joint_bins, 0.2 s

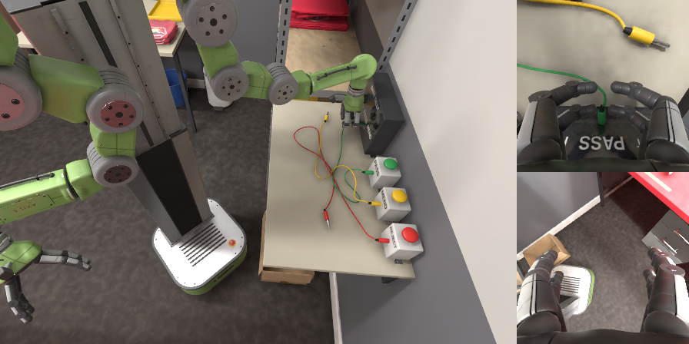R joints 99 -57 68 88 94 -144 50, 193 -390 89, 59 14 -79, 15 -99 -7, 126, tips 18 -74 147, 18 74 147, -18 74 147, -18 -74 147. L joints 70 10 45 40 38 -109 -80, 267 686 39, 7 7 -99, -70 71 0, 16, tips 19 17 131, 18 -15 130, -18 -16 130, -18 16 130. Torso joints 841. Base. Camera 602 -109 776, -42 39 -82, 65 76 2

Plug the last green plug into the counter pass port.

128 128 128 129 128 128 128 255 128 128 128 128 128 128 128 128 128 128 128 128 130 111 145 139 132 116 137 45 128 128 128 128 128 128 128 129 128 128 128 128 128 128 128 128
